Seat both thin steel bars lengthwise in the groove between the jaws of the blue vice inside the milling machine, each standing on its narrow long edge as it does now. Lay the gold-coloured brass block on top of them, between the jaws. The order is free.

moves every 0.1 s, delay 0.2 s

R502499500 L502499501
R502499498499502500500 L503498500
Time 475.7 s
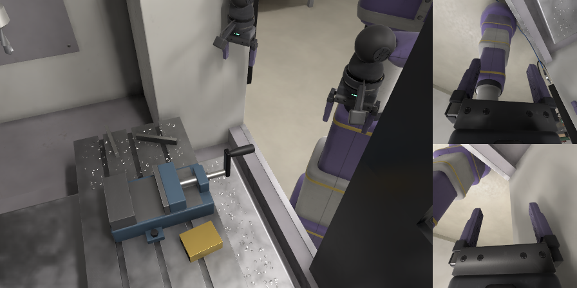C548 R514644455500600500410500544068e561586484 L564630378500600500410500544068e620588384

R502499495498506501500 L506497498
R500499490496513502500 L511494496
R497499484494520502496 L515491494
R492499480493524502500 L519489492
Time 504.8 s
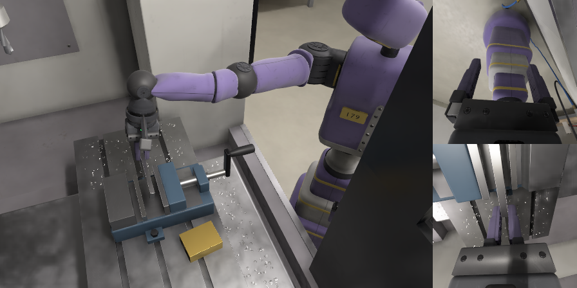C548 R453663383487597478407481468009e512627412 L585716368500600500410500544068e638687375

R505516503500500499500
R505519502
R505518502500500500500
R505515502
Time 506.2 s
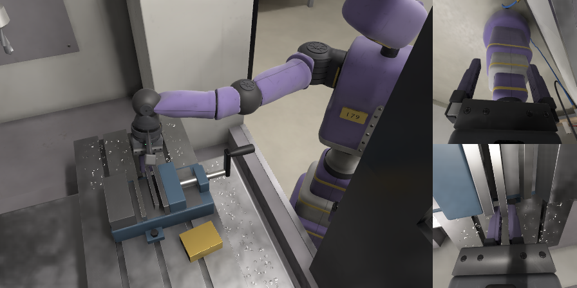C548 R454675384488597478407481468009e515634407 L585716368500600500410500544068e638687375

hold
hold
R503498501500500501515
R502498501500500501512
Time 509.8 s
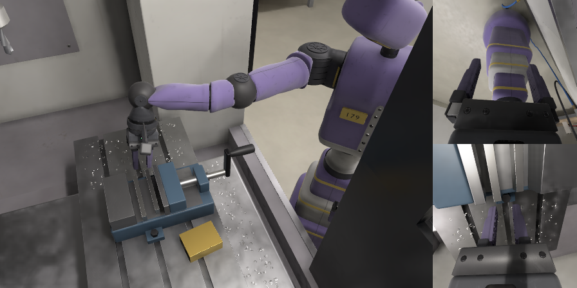C548 R452674386489594468408479468021e512633412 L585716368500600500410500544068e638688375

R505499496
R504496502
R503492506499500500508
R505482508
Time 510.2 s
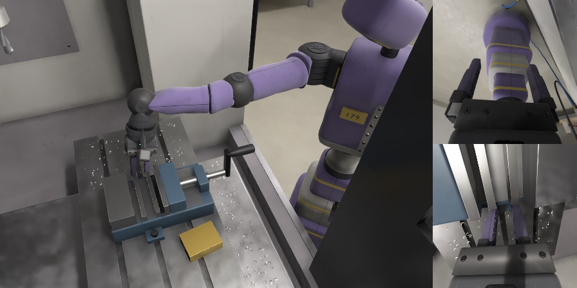C548 R451676381488593465408476469021e511634413 L585716368500600500410500544068e638688375

R508474509500500501512
R510474507
R509480504
R506489503
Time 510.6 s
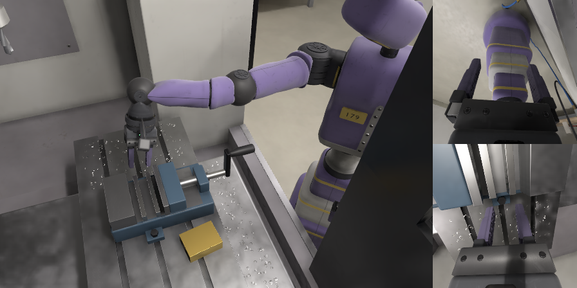C548 R451669384487593464408475469033e513631410 L585716368500600500410500544068e638688375

hold
hold
R503499501
R503498501500501500500
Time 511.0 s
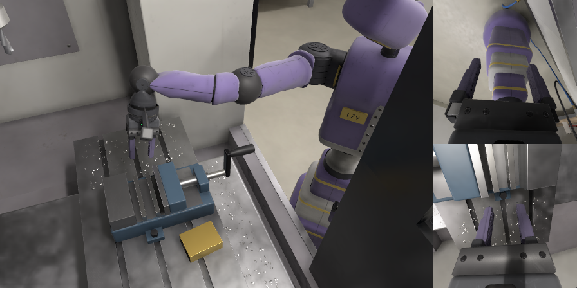C548 R453663385487593465408475469033e515628409 L585716368500600500410500544068e637688375

R506496498500504499500
R509494493500509498507
R514491487499516497500e514495485
R519489481499523496512e520492480
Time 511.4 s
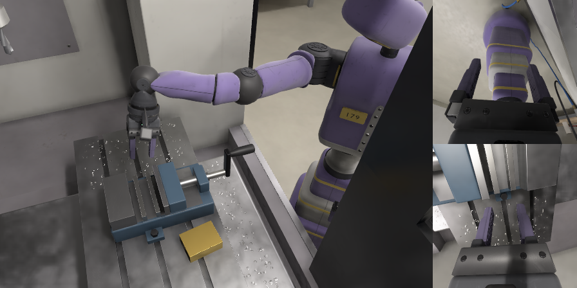C548 R454662384487593465407477473033e515628408 L585716368500600500410500544068e638688375

R525491475499526495500e525498477
R528494470499528495506e525501478
R530497468499529495500
R531498467498529494505
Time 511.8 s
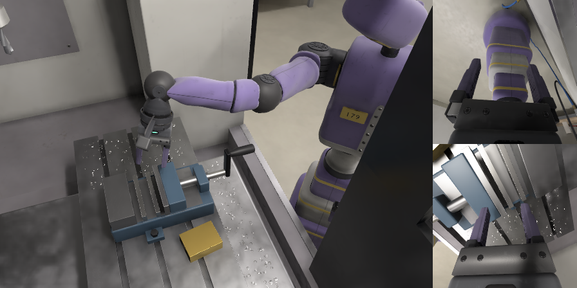C548 R462659374481593470402482508051e524625399 L585716368500600500410500544068e638687375

R531499466498529494500
R531501467499528495505
R529505470499527495500
R527511473498525495503
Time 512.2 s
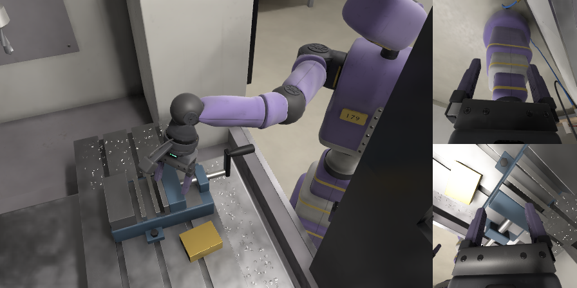C548 R475658358476595477414491551061e536626391 L585716368500600500410500544068e637688374

R521520479498522495500
R516528485499519496503
R513532489499516497500
R512532492499513497500
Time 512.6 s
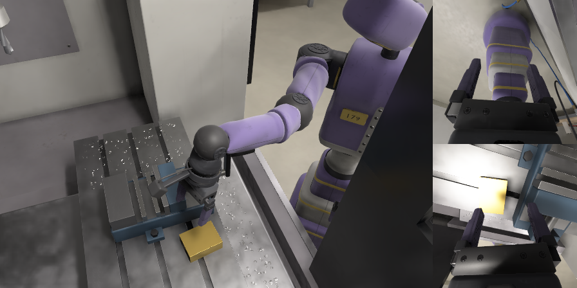C548 R485665346476596485438497578067e540630389 L585716368500600500410500544068e637688374

R509524495499510498500
R506515498499506499500
R504507501499503499500
hold
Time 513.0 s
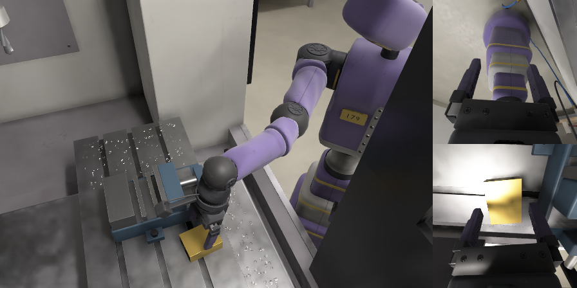C548 R488677342477597488453499588067e539636388 L585716368500600500410500544068e637688374

hold
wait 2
R503502504
R503505504
R502509503
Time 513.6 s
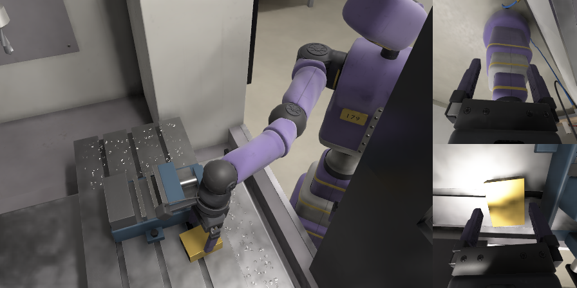C548 R488679341477597488455500589067e538637389 L585716368500600500410500544068e637688374

R502512504
R502513504
R503513503500500501500
R503510504
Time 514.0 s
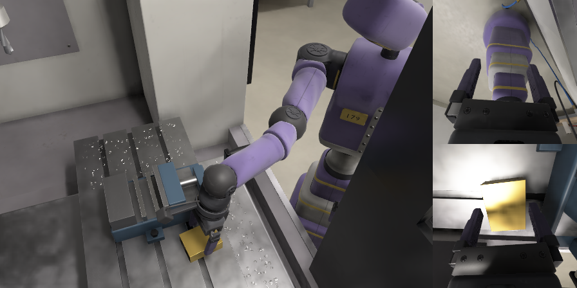C548 R488682341477597488455500589067e538639388 L585716368500600500410500544068e637688374

R502506504
hold
hold
R503499503
